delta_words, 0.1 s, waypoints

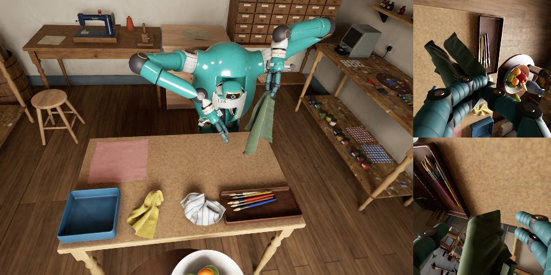R 149 809 865, 58 74 -34, 2 40 92, 86, tips 0 -52 146, 12 51 147, -12 51 147. L 317 560 879, -4 88 -48, 12 -47 -87, 0, tips 0 4 145, 12 -2 146, -12 -3 148. Base. Camera 1000, 5 69 72, 100 -7 0

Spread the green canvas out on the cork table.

R left 4 down 3 away 12 tipaway 4 ccw 1 tipright 5 close 11t500507500i500494500m500494500 L left 1 tipleft 1t500478487i500517491m500520490 B500499500
